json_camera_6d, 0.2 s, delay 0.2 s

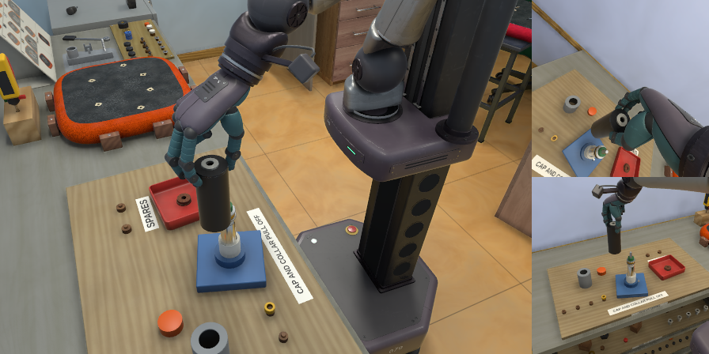R -77 -11 619, -2 77 63, -85 32 -42, 40, tips 14 18 124, 24 73 125, 6 74 125, -10 42 56, -22 42 51. Camera 1478, 0 -76 -65
{"arm": {"position": [-0.077, -0.011, 0.619], "rotation": [0.526, 0.548, -0.650, -0.850, 0.322, -0.417], "gripper": 0.040, "thumb": [0.014, 0.018, 0.124], "index": [0.024, 0.073, 0.125], "middle": [0.006, 0.074, 0.125], "ring": [-0.010, 0.042, 0.056], "little": [-0.022, 0.042, 0.051]}}

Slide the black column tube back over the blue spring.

{"arm": {"position": [-0.070, -0.070, 0.646], "rotation": [0.512, 0.559, -0.653, -0.859, 0.316, -0.403], "gripper": 0.025, "thumb": [0.018, 0.059, 0.109], "index": [0.021, 0.052, 0.119], "middle": [0.005, 0.053, 0.117], "ring": [-0.011, 0.042, 0.056], "little": [-0.022, 0.042, 0.051]}}
